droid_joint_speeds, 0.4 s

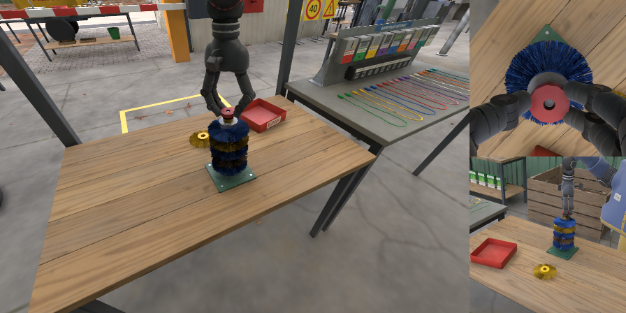R joints 135 21 -110 113 -72 38 117, 627 -6 267, 0 0 -100, 45 90 0, 32, tips 0 -28 176, 15 26 177, -15 27 178. Torso joints 463. Camera 138 -7 535, 73 -3 -68, -4 -100 0

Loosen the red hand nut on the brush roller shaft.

[0.11, -0.04, -0.14, 0.01, 0.16, 0.04, -1.77, 0.89, 0.000, 0.011, -0.006, 0.000, -0.008, -0.004, 0.000, -0.011, -0.004, 0.001]
